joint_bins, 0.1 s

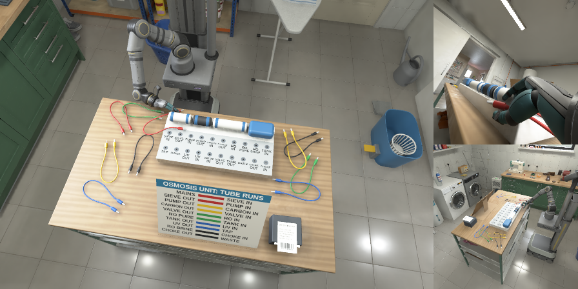R joints 62 41 42 118 74 72 -124, 445 60 49, 11 85 -51, 52 38 76, 16, tips 13 20 104, 13 60 105, 5 36 62. Torso joints 466. Base. Camera 1176 355 1191, -45 -5 -89, -15 99 2

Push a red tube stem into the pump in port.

128 128 128 128 128 128 128 33 128 128 128 128 128 128 128 128 128 128 128 128 128
